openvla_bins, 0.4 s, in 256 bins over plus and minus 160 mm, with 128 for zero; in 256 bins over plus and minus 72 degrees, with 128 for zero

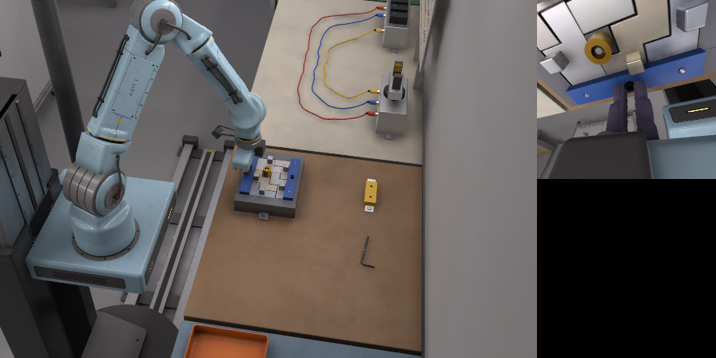R -54 -32 1812, -1 71 70, -27 67 -69, 9. Base. Camera 2163, 2 -71 -70

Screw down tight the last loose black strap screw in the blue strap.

132 128 128 127 193 192 0 128 128 128
